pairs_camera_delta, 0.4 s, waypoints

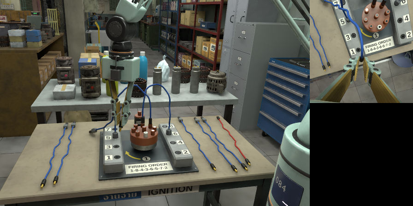R -133 63 994, -5 94 32, 97 13 -22, 14. Base. Camera 655, 3 -94 -35

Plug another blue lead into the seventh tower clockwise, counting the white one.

position x=+78 y=-30 z=+85 rotation rx=+24.4 ry=+12.0 rz=-4.9 grip=-14 | base forward=+0 left=+0 turn_left=+0.0
